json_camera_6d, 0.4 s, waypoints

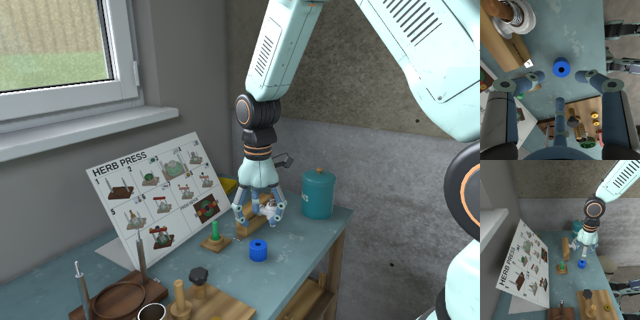R 42 131 746, 2 94 35, 8 35 -93, 55, tips 0 -36 147, 31 18 147, -30 17 146. Base. Camera 495, -2 -94 -35
{"arm": {"position": [0.042, 0.131, 0.746], "rotation": [0.997, -0.046, 0.067, 0.078, 0.347, -0.934], "gripper": 0.055, "thumb": [0.000, -0.036, 0.147], "index": [0.031, 0.018, 0.147], "middle": [-0.030, 0.017, 0.146]}, "base": [0.000, 0.000, 0.000]}

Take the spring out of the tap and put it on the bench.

{"arm": {"position": [0.066, 0.070, 0.782], "rotation": [0.999, -0.005, -0.047, -0.043, 0.345, -0.938], "gripper": 0.055, "thumb": [0.000, -0.036, 0.147], "index": [0.030, 0.018, 0.147], "middle": [-0.030, 0.018, 0.147]}, "base": [0.000, 0.000, 0.000]}
